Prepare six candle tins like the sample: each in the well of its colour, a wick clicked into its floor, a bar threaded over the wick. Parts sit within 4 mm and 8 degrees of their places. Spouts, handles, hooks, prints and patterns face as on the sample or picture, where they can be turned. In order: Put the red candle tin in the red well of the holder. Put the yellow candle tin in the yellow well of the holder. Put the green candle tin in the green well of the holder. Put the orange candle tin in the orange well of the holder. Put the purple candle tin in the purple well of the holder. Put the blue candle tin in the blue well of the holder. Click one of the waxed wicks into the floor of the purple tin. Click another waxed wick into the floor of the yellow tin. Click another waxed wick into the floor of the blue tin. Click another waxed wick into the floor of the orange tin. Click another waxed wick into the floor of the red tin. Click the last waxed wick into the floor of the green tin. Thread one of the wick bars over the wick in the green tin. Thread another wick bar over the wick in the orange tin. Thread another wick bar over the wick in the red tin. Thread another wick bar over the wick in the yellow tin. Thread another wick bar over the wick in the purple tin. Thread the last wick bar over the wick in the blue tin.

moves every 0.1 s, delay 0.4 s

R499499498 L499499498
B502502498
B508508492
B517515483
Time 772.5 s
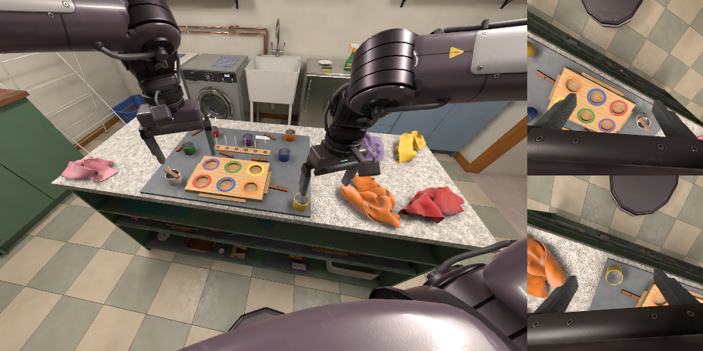C547 R540589321500600500403500475110e602504280 L455573333500600500403500474110e421497264

R497500501 B525522474
B532529468
B538534462
L499500499 B543537457
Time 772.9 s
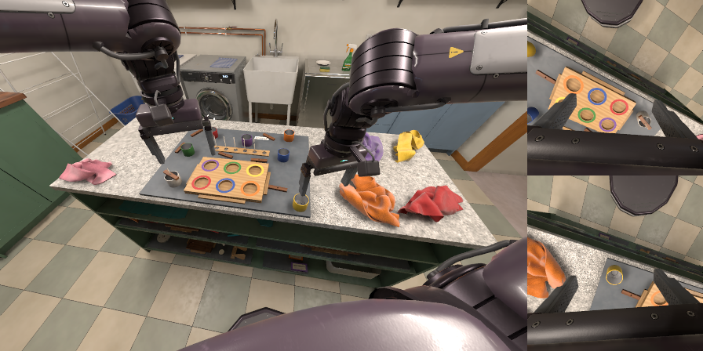C547 R540589322500600500403500475110e601504281 L454572333499600500403499474110e421497264

B547540454
B549542452
B549542451
B547541452
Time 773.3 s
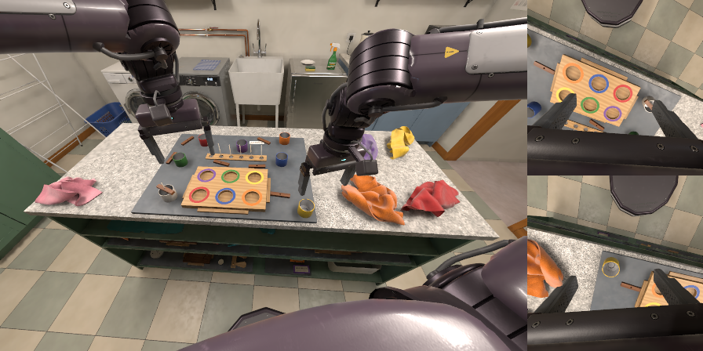C547 R540590322500600500403500475110e602503281 L454573334500600500403500474110e423497261

B545538455
B541535458
B536532463
B530527470
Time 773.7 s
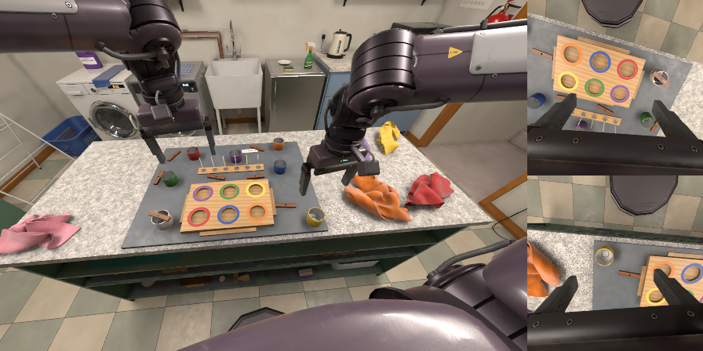C547 R540590322500600500403500475110e604504280 L455573333500600500403500474110e424497261

B523520477
B514513485
B506506493
hold
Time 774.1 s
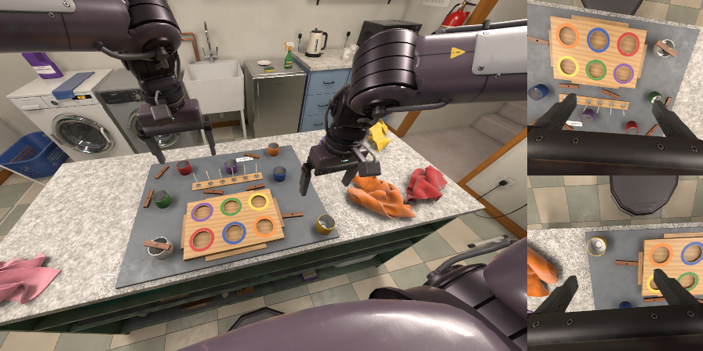C547 R541589321500600500403500475110e604504279 L455573333500600500403500474110e424497261

hold
hold
hold
hold
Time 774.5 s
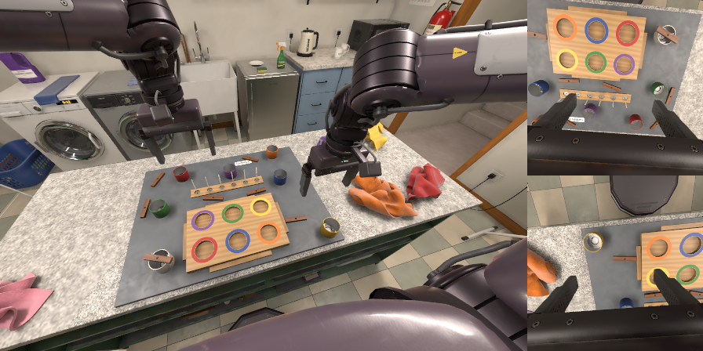C547 R541589321500600500403500475110e603504279 L455573332500600500403500474110e422497263

hold
hold
hold
hold
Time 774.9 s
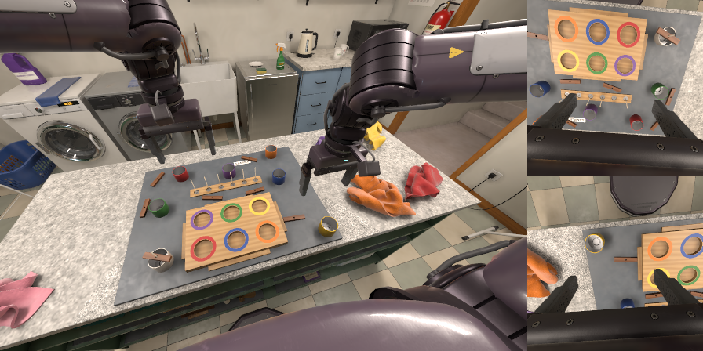C547 R540590322500600500403500475110e601504280 L454573333500600500403500474110e421497264

hold
hold
R501499501
R503497503501500501500
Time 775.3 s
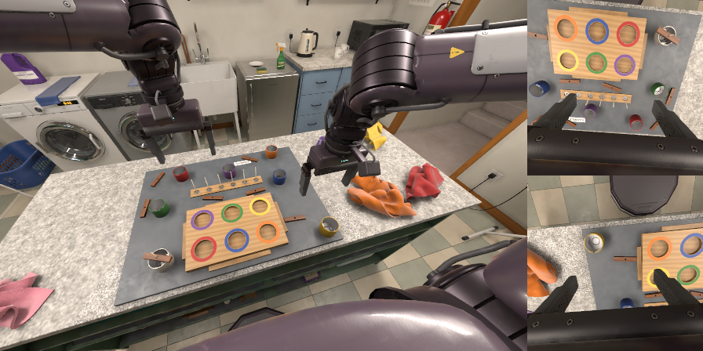C547 R540589321500600500403500475110e602504280 L455573333500600500403500474110e422497264

R506496504502500502500
R508496505502500502500e506501493
R510496508503499503500e507502491
R512495509503499504500e510505491
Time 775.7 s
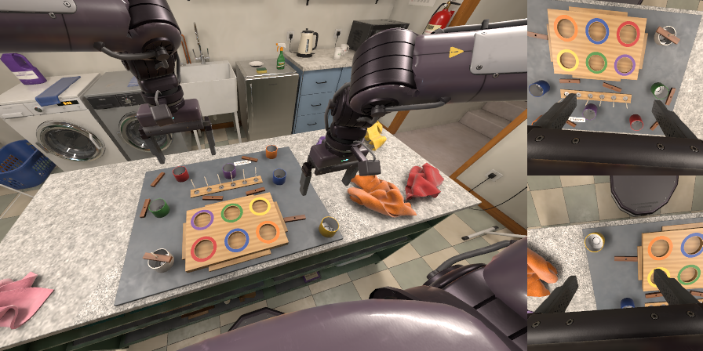C547 R541589322500600500403500475110e602504280 L455573333500600500403500474110e422497264

R514494510504499504500e511507490
R515495511504498504500e512509489
R516496511504498505500e513511489
R517497511505498505500e515513488
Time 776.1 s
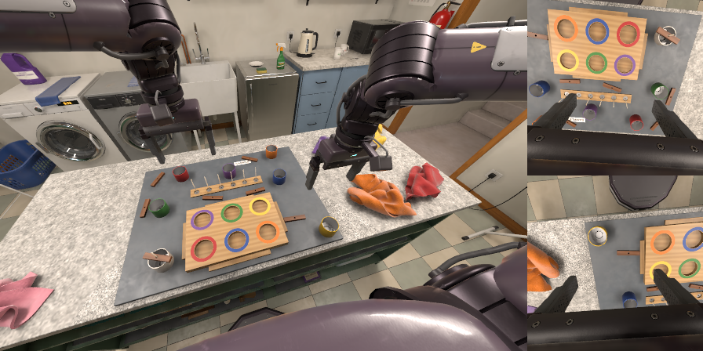C547 R545588326495600503404496474110e605505276 L455573333500600500403500474110e422497264

R518498511505496506500e515515488
R517500511505495506500e515518488
R516502510506495506500e514521490
R514504510506494506500e515524491
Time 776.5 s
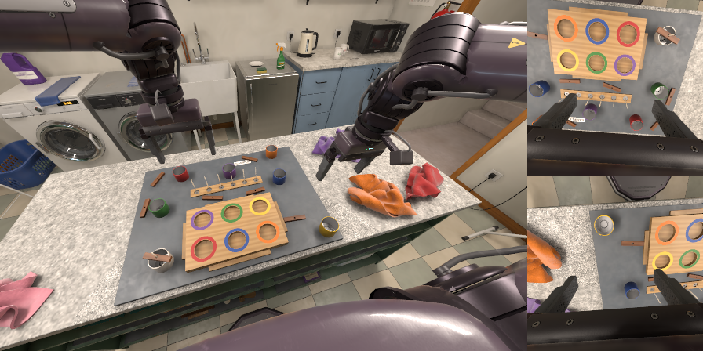C547 R552586331487599509405490471110e612510271 L454573333500600500403500474110e422497264

R511506510506492507500e513526494
R507510509506490507500e511528497
R503512509507489506500e509530501
R498514509507488505500e508531504
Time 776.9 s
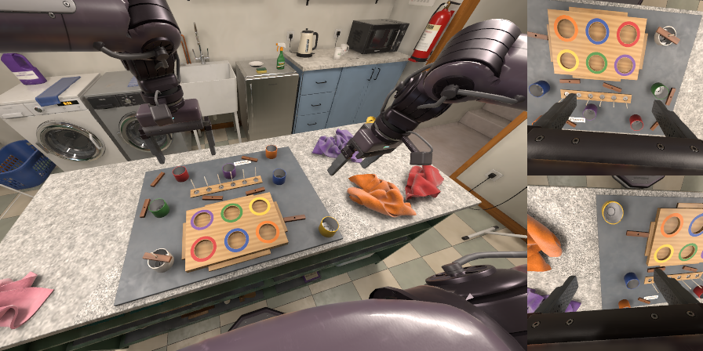C547 R560587336476596516409484462110e619519265 L454573333500600500403500474110e421497264

R492515508507486505500e505532509
R487516509508484504500e503533513
R482516509509482503500e500531517
R477516509509481503500e497529521
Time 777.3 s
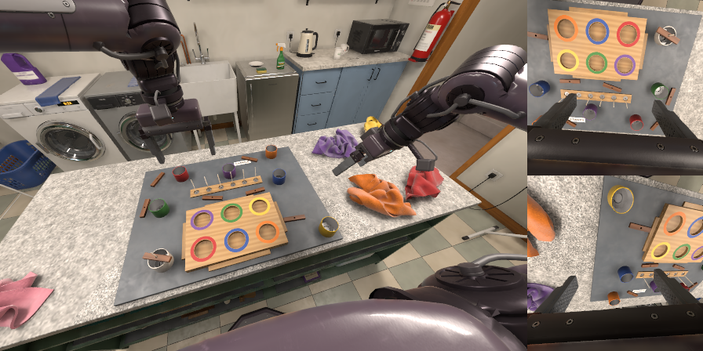C547 R562592342463591520418479446110e624532262 L454573333500600500403500474110e421497264

R472515509509479502500e494527523
R469514508510478500500e492524527
R468512507511478498500e489518528
R467510507512477497500e487512530
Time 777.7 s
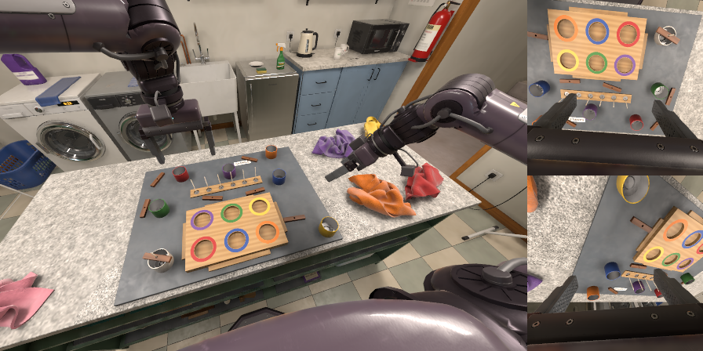C547 R556600346453586520437482425110e626545267 L454573333500600500403500474110e421497264

R467509507512476495500e484507531
R469508506512476494500e482503532
R472506506513477493500e482498530
R475505505513477491500e481493528
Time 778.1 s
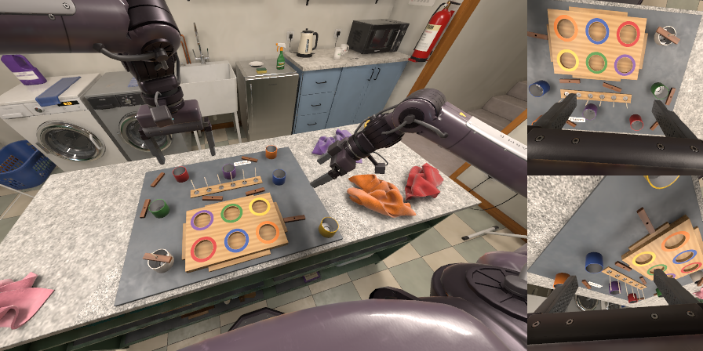C547 R542606350447583515466496406110e622556278 L454573333500600500403500474110e421497264

R478503506513477490500e480489527
R482502507513478489500e481485524
R487501508513480489500e481483521
R491499510512481488500e481482518 Le503501502
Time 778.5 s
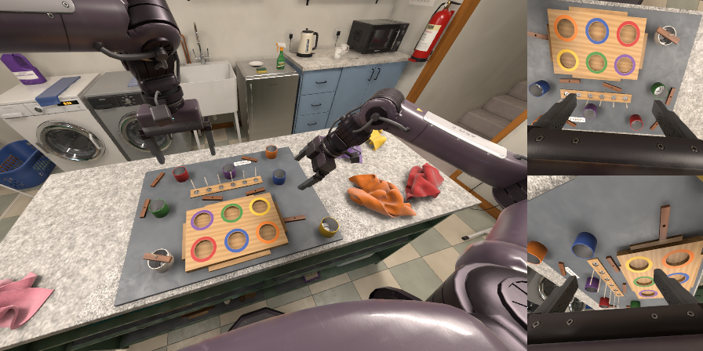C547 R529610354451586512503516401110e615556290 L454573333500600500403500474110e421497264

R494499510511482488500e481481516
R498496511511484488500e483481512
R500494512511485488500e484478510
R503494511510487488500e484481509
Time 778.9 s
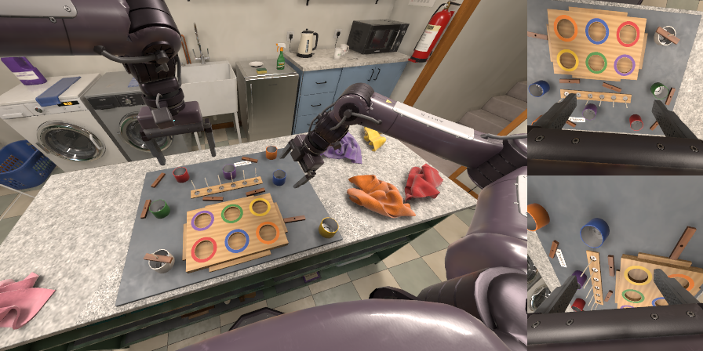C547 R522612358461591515539531413110e608552300 L454574333500600500403500474110e421498264

R504493511508489488500e486482507
R505493510507490489500e486484506
R506493510507491491500e489485503
R506493508506493492500e491486502
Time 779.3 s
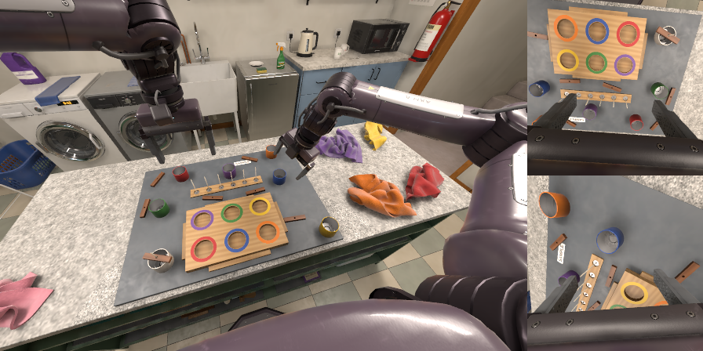C547 R522610364475594522565533432110e601541305 L455573333500600500403500474110e422497263

R505493506505495493500e491490503
R504494505504496495500e491492503
R503496503502497496500
R501497501
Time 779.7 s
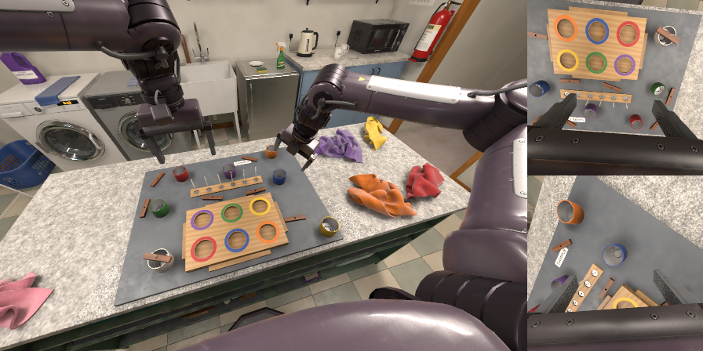C547 R525607369486595529579529446110e596533307 L455573333500600500403500474110e422497263

hold
hold
hold
hold
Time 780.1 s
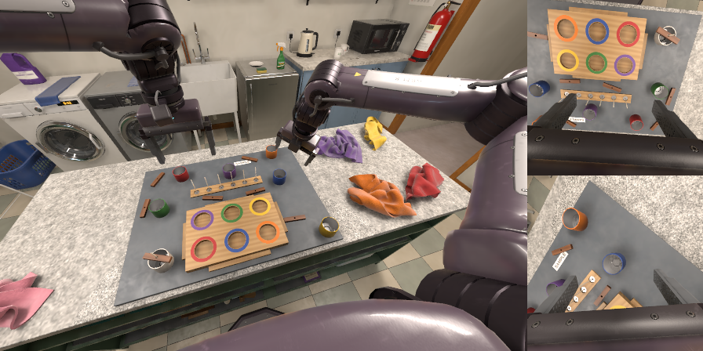C547 R527605371491594532584525452110e594529307 L455573333500600500403500474110e422497264

hold
R499498497
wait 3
R505504489500494499466 L495505503499508500466
R511509477500488497500 L490511508498518499500
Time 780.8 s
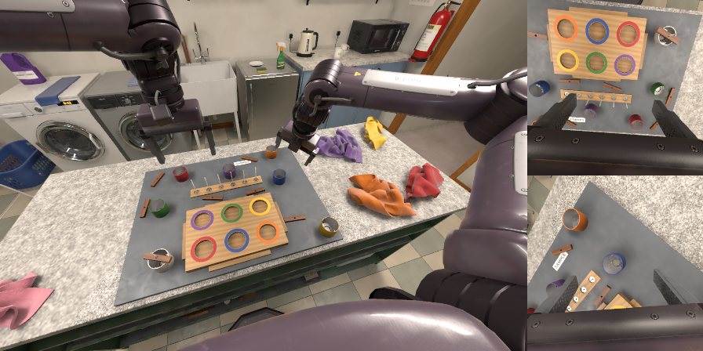C547 R527605371491594532584525452110e593529307 L455573333500600500403500474110e422497263

R517513468499483496500 L487517512496526499500
R521516461499479495500 L484521515495532500500
R524518458499477494500e527511478 L482523516495535501500
R524519457499477494500e525513477 L481523517496536502500
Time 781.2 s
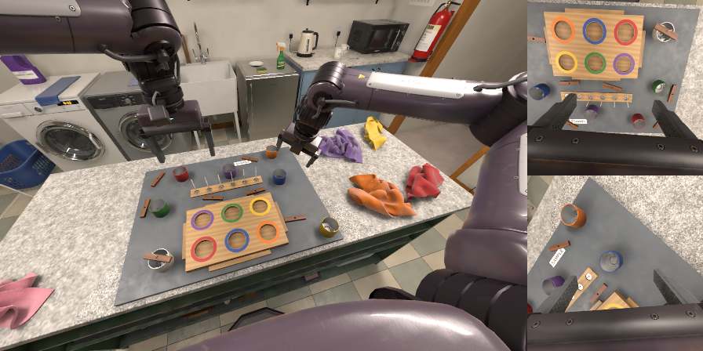C547 R529606368490594532587524457110e595530306 L453575334500600498402500483110e422497264

R523518457500477494500e525516475 L480522517496536502500e520520523
R523518457500477494500 L479523517496535503500e518525524
R523518458501477494500 L479524518497535503500e516526522
R523520459502477494500 L479522518497536504500e513531522
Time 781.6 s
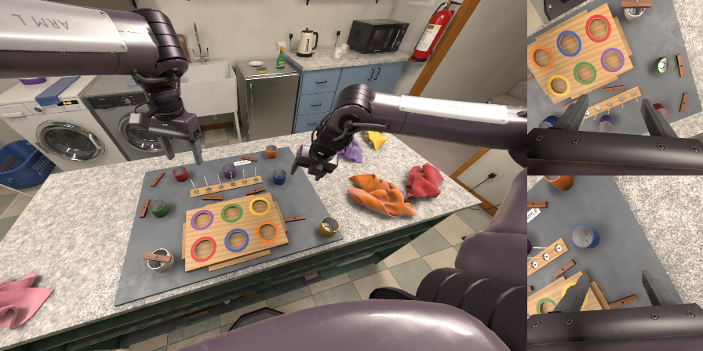C547 R538613351488596527598516487076e607535297 L446584342497600491405500532076e429500270

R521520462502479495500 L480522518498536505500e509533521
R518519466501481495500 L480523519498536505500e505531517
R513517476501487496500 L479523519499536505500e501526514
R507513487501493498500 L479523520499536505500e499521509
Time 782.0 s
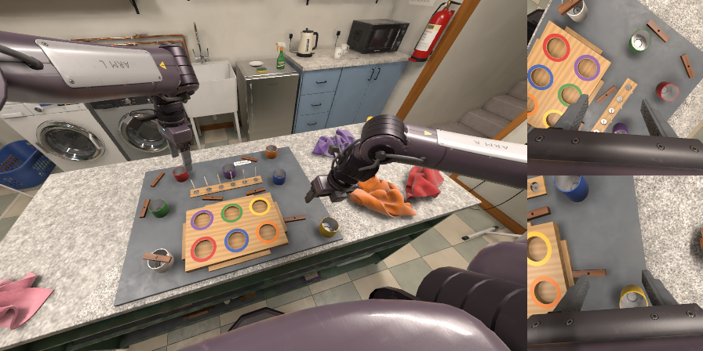C547 R548622333488596524597507523076e619544283 L437594351487599489435500576076e437509279

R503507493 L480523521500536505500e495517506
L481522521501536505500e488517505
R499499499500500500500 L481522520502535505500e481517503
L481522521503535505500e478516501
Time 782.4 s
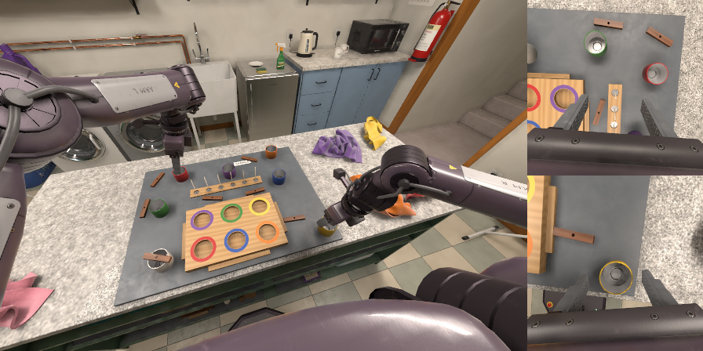C547 R555631321488596523589500545076e626555268 L428605360476597496485500599076e438521287

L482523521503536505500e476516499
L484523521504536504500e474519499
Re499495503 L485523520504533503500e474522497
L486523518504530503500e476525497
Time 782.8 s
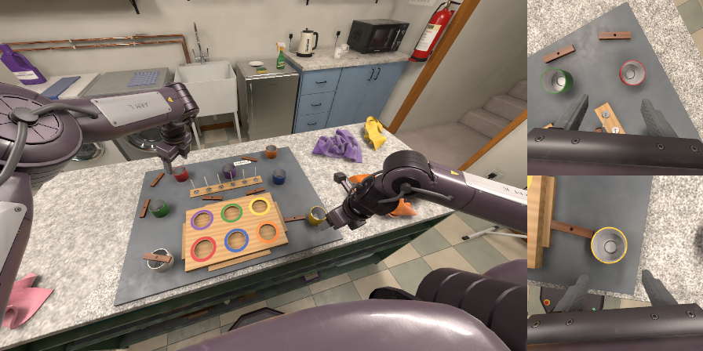C547 R556632320487596523588500547076e626556265 L420615370470595512539500592076e432528288

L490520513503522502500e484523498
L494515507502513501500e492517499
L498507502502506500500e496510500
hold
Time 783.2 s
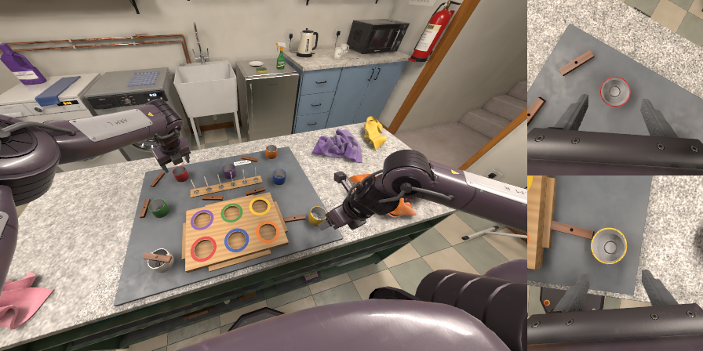C547 R556632320487596523588500547076e627556265 L413626380476592531580501560076e421536288

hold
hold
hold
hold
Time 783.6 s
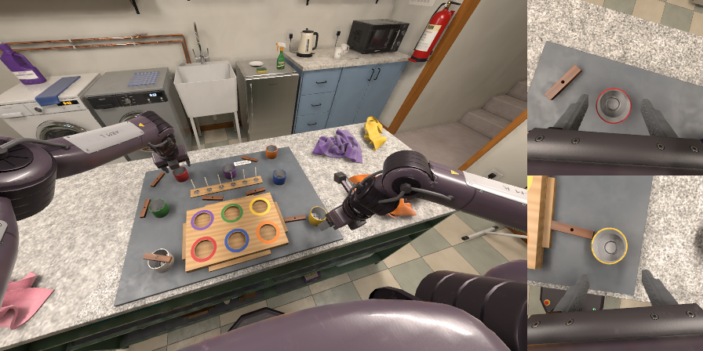C547 R556632320487596523588500547076e627556265 L411632383481591538589500545076e415542287

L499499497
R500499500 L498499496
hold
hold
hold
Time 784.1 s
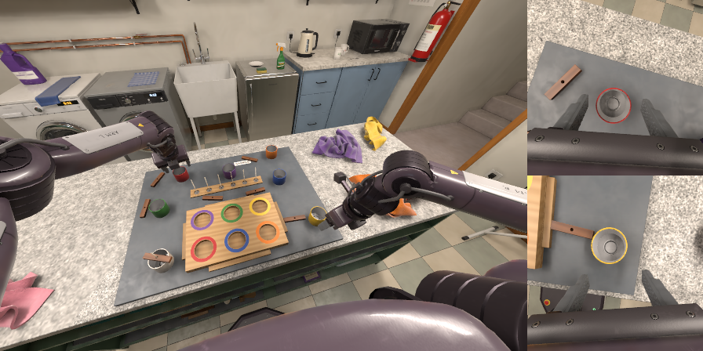C547 R556632320487596523588500547076e627556265 L411632383481591538589500545076e415542286

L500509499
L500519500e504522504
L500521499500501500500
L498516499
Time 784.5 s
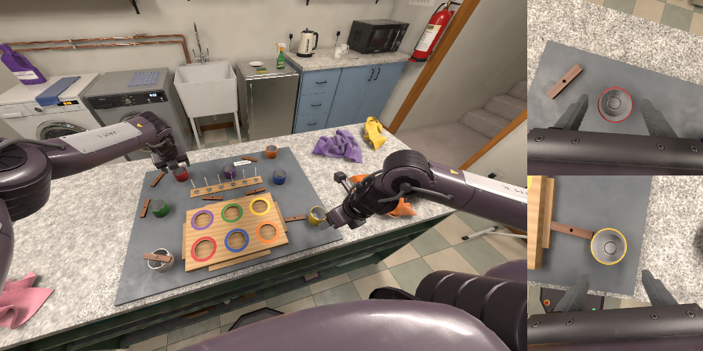C547 R556632320487596523588500547076e627556266 L411632383481591538589500545076e414542286

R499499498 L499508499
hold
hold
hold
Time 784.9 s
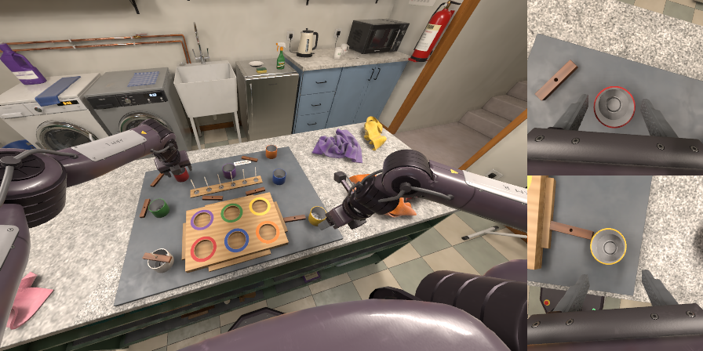C547 R556632320488596523588500547076e627556265 L411639383481591538590500544076e415548287

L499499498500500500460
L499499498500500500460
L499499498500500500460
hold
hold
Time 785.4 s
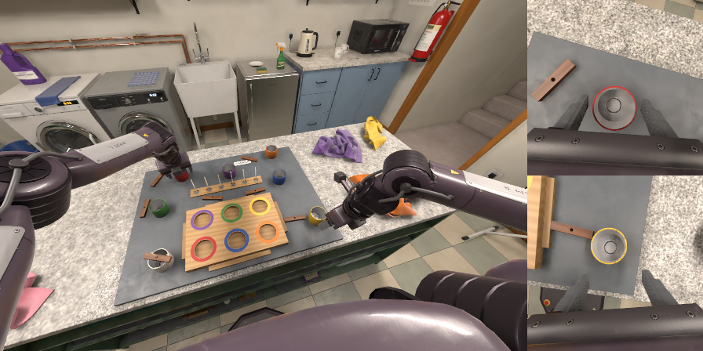C547 R556632320487596523588500547076e627556266 L411640383481591538590500544076e415549287

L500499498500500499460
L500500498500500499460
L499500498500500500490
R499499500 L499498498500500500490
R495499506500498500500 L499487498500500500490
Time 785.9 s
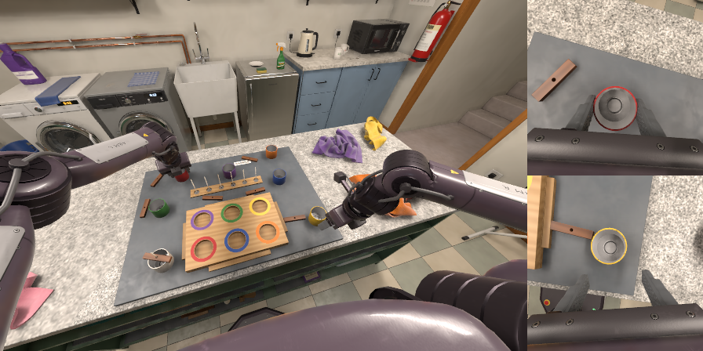C547 R556632320487596523588500547076e627556266 L411640383481591538590500544055e415549287

R490499512500496500500 L500473499
R486499516500495500500 L500459497
R485499517500495500500 L503453492500502500500
R488499514501496500500 L510456480500507500500
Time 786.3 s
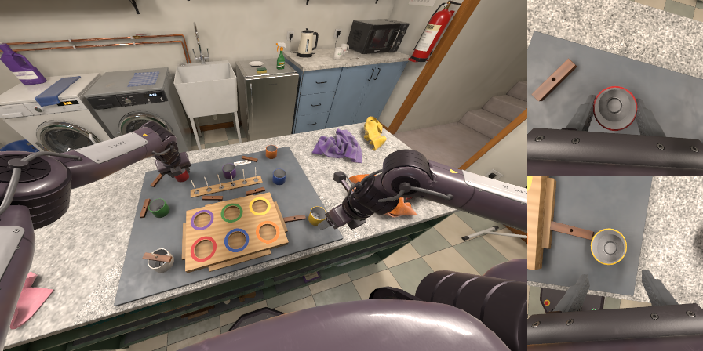C547 R556632321487596523588500547076e627555266 L411640383481591537590500544055e415549287

R492499509501497500500 L516466467500512500500
R495498503 L521479458500516500500e471476473
L525492453499518500500e472483471
L526501451499518499500e474491473
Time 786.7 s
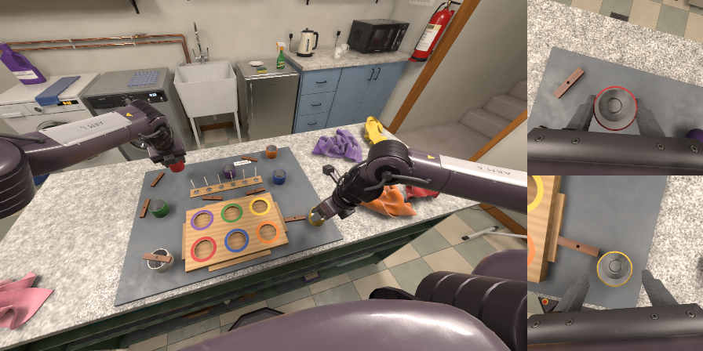C547 R550632328486597522584500553076e623551276 L412622381482591538591500542055e412539284

L526504452500518499500e477495474
L526505452500519500500
L527505451499519500500
R500499499 L527504451499518500500
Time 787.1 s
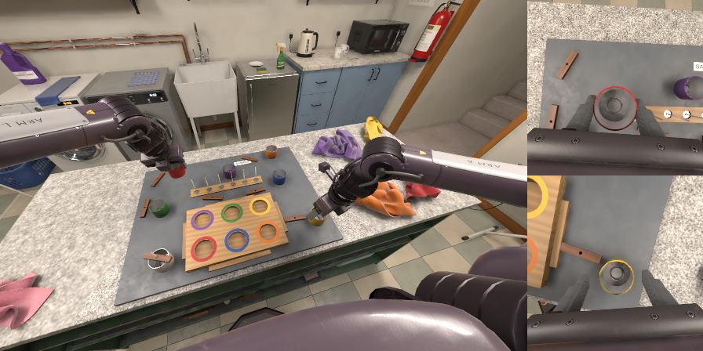C547 R549632330485596522583500555076e622549280 L422614363492591542598500518055e398528272

L526504451500518500500
L526504451500519499500e487501479
L526505451499519499500
L525508452499518500500
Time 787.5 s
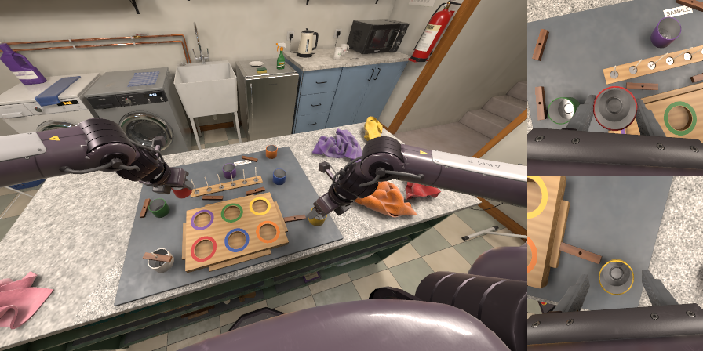C547 R549632330485596522583500555076e622549280 L434616342504591542600501490055e388526260

L525513454500517500500e489517489
L521521460500515500500e491522495
L516527468500512500500
L510525481500507499500e497518503
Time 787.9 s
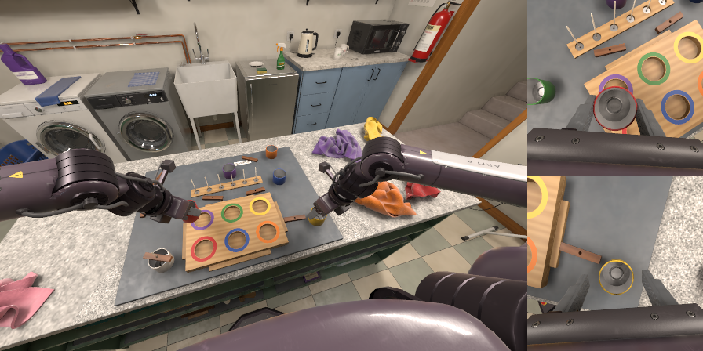C547 R549632331485596522583500555076e622549280 L446619320516591539593500462055e382527250

L504519492500503499500e497519502
L500510497e499512501
Le500504501
hold
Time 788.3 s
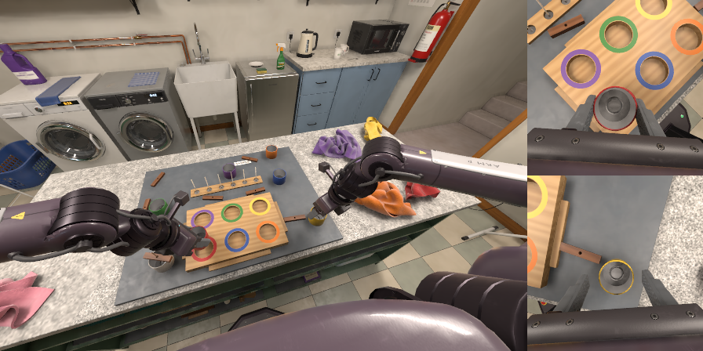C547 R549632331485596522583500555076e622549280 L454628305523591535583501444055e378535248

L500499499
hold
hold
L500499500
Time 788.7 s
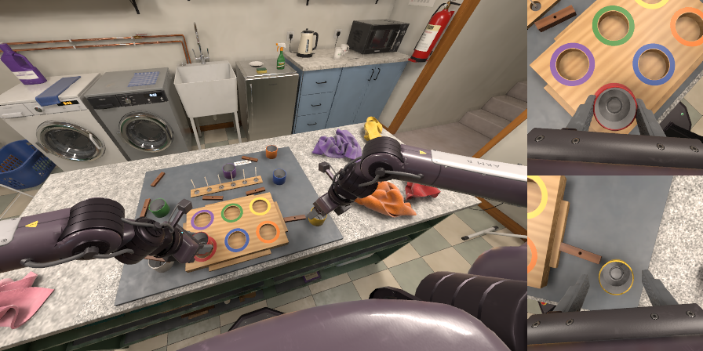C547 R549632331485596522583500555076e622550280 L455633304524591535582500443055e377540248

R501499499 L501499500
hold
hold
hold
R499510499 L498502498
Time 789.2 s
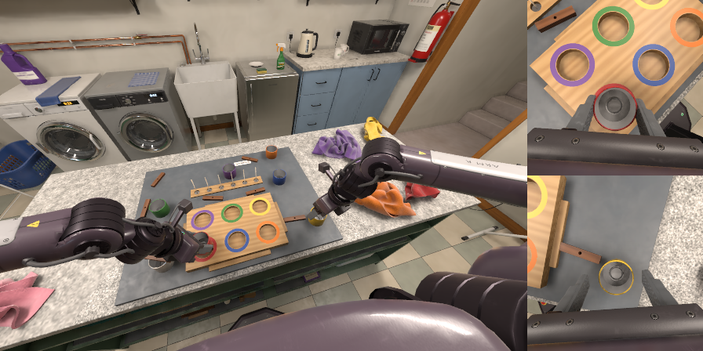C547 R549632331485596522583500555076e622549280 L455633304524591535582500443055e377540248

R499520499 L498504498
R499521500 L498504498
R500517500500500500500 L499504499
R500510499 L500507499
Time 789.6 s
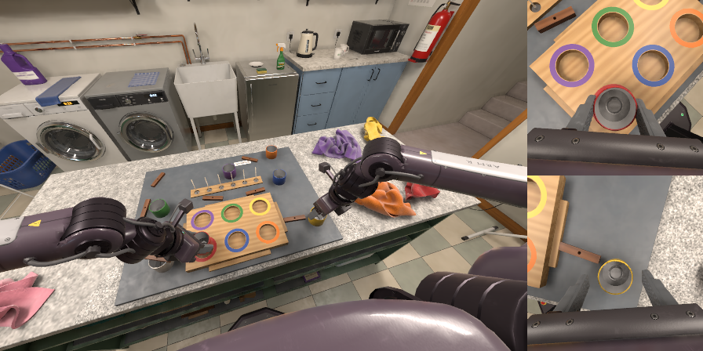C547 R549633331485596522583500555076e622550280 L455633304524591535582500443055e377540248

R500502499500500500500 L500509499
L500509498
L499509498
L500505499
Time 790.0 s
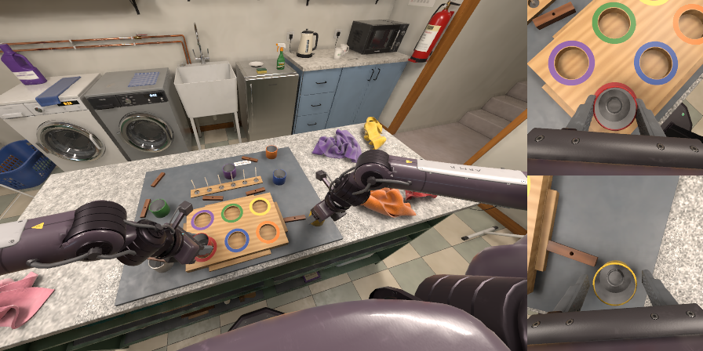C547 R549642331486597522584500555076e621550282 L455635304524591535582500443055e377541248

hold
hold
R499499499500500500460 L499501499500500500511
R499499499500500500460
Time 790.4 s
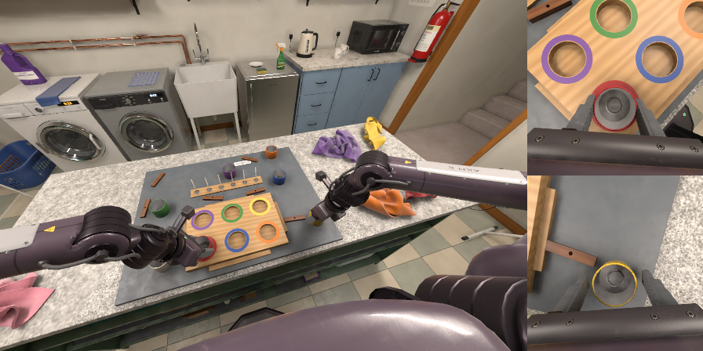C547 R549642331486597522584500555076e621550282 L455639304524591535582500443055e377543249

R500499499500500500460
hold
L500499500
R500499498500500500460
R500499498500500500490
R499499499500500500490
